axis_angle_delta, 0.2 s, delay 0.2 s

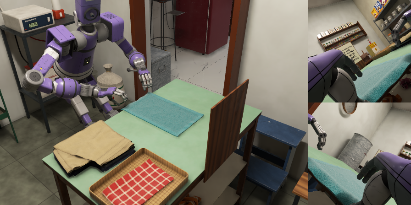R 473 -102 840, 58 38 -73, 62 37 69, 54, tips 15 12 124, 21 81 125, 4 82 125, -12 82 122. L 472 105 839, 58 -37 -73, -63 38 -68, 54, tips 15 -13 125, 21 -81 125, 4 -81 125, -12 -81 122. Base. Camera 1595 -1064 1766, -56 62 -54, 75 66 -2

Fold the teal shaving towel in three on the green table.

right position: 0.3 0.1 -2.9; rotation: 0.44 -0.86 0.25 11.9; thumb: 0.0 0.0 0.0; index: 0.0 -0.1 0.1; middle: 0.0 0.0 0.0; ring: 0.0 0.0 0.0
left position: 0.3 0.1 -2.9; rotation: -0.44 -0.87 -0.23 11.5; thumb: 0.0 0.0 0.0; index: 0.0 0.1 0.0; middle: 0.0 0.0 0.0; ring: 0.0 0.0 0.0
